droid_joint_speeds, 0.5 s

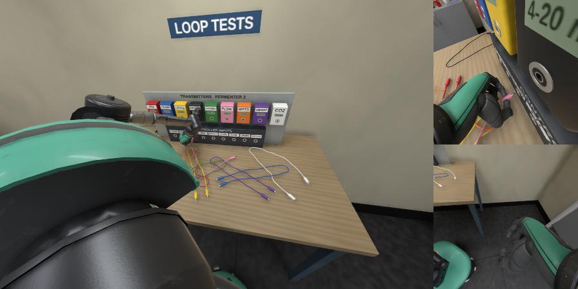R joints -14 48 42 108 84 -95 -4, 343 -434 178, -23 39 -89, 97 17 -17, 12, tips 17 28 106, 18 66 108, 6 43 74, -10 40 66, -21 39 60. L joints 61 88 -87 80 54 -63 147, 367 698 38, 38 12 -92, 59 -80 14, 1, tips 19 -35 106, 18 -56 108, 6 -45 62, -10 -43 55, -22 -42 50. Torso joints 293. Base. Head 52 37. Camera 87 68 559, 45 63 -64, 78 -62 -6

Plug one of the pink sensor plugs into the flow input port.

[0.00, 0.00, 0.00, 0.00, 0.00, 0.00, 0.00, 0.87, 0.000, 0.000, 0.000, 0.000, 0.000, 0.000, 0.000, 0.000, 0.000, 0.000, 0.000, 0.000, 0.000, 0.000, 0.000, 0.01, -0.04, 0.02, -0.11, 0.05, 0.05, -0.17, 1.00, 0.000, 0.000, 0.000, 0.000, 0.000, 0.000, 0.000, 0.000, 0.000, 0.000, 0.000, 0.000, 0.000, 0.000, 0.000, 0.000, 0.000, 0.000, 0.000, 0.00, 0.00]
